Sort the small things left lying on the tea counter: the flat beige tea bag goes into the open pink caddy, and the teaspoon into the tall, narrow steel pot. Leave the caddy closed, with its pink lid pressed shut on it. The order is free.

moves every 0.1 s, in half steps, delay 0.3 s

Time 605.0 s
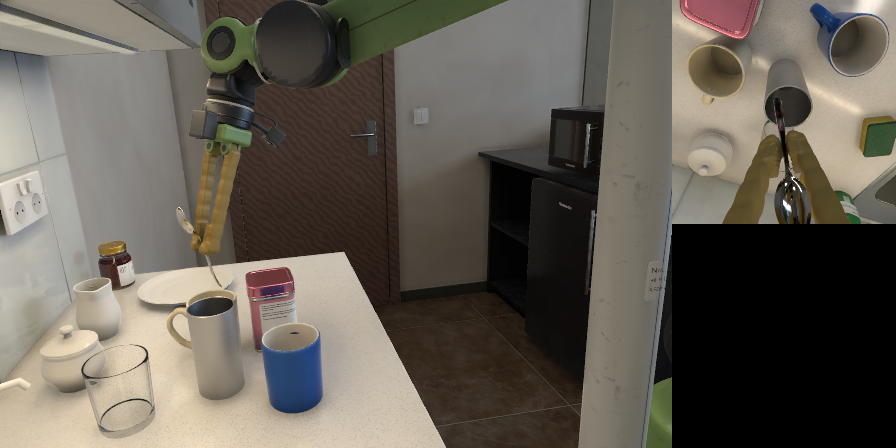C516 R451551407475594478573504432004e595453365

hold
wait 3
R500500496
hold
R499500498
hold
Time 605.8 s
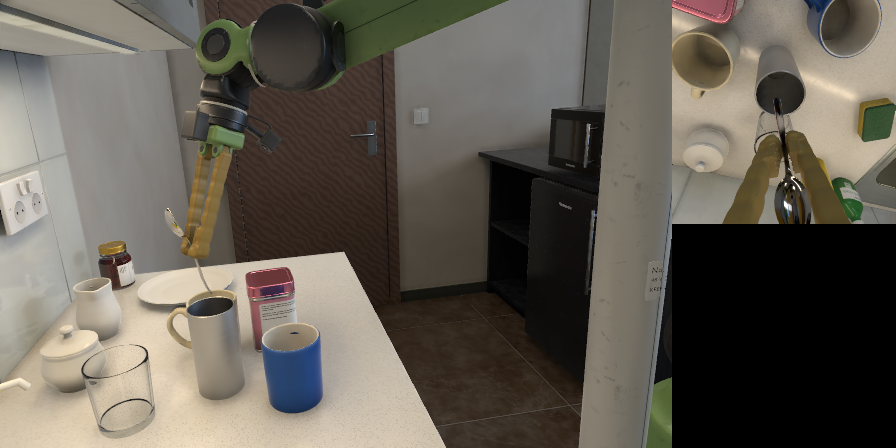C516 R449551403474593474570500428004e593453366

hold
R505514498
R511532500
R509552500
R505568498
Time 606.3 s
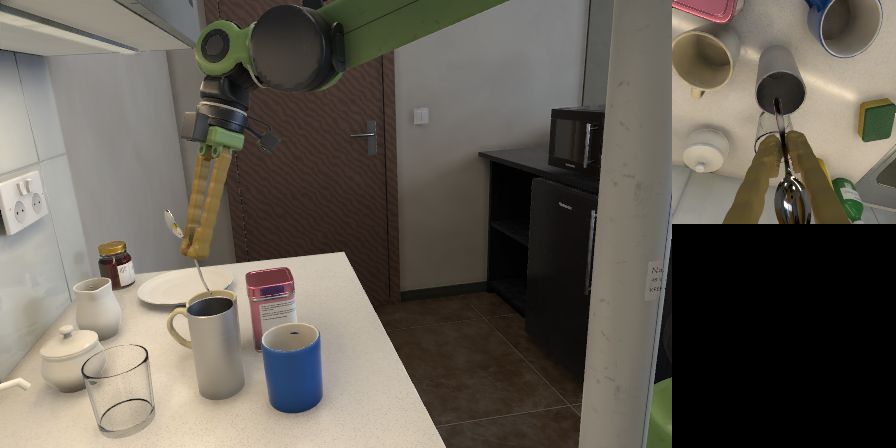C516 R449551403474593474570500428004e593453366

R501574497
R501572497
R499562498
R501548497
R501538497
